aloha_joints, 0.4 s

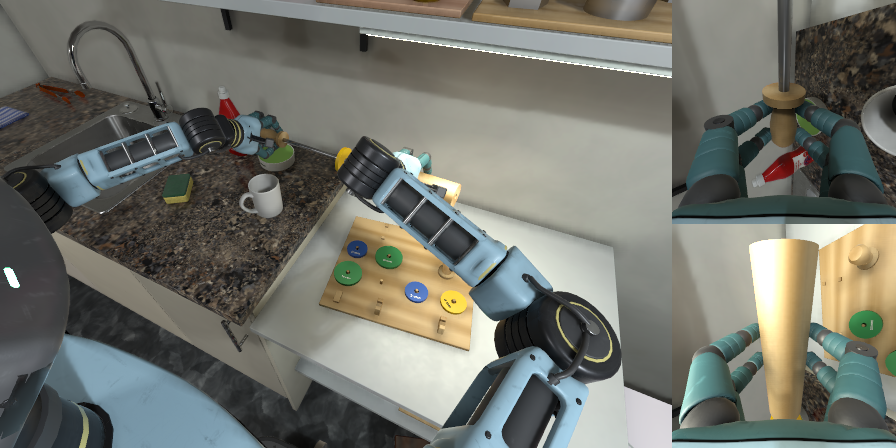R joints 80 33 -70 103 -145 97 70, 615 -150 272, 73 -23 -64, -64 11 -76, 43, tips 19 -29 130, 19 30 131, -19 30 131, -19 -29 131. L joints 82 49 -79 90 -133 48 -135, 709 224 245, 84 -12 -53, -53 7 -85, 17, tips 19 16 131, 19 -17 131, -19 -20 131, -19 19 131. Torso joints 737. Base. Camera 92 -195 705, 63 26 -74, 35 -94 -3
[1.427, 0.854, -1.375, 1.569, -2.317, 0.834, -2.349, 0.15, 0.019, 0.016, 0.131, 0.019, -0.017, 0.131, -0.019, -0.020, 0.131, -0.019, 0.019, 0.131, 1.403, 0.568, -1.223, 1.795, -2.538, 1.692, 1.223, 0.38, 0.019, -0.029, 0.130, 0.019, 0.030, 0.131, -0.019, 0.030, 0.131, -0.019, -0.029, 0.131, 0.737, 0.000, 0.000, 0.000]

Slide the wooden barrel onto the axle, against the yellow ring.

[1.427, 0.856, -1.374, 1.572, -2.313, 0.834, -2.348, 0.02, 0.019, -0.012, 0.115, 0.020, 0.026, 0.099, -0.019, 0.027, 0.095, -0.018, -0.026, 0.099, 1.408, 0.530, -1.230, 1.764, -2.547, 1.694, 1.230, 0.25, 0.019, -0.008, 0.124, 0.019, -0.003, 0.119, -0.019, -0.003, 0.119, -0.019, 0.003, 0.119, 0.737, 0.000, 0.000, 0.000]
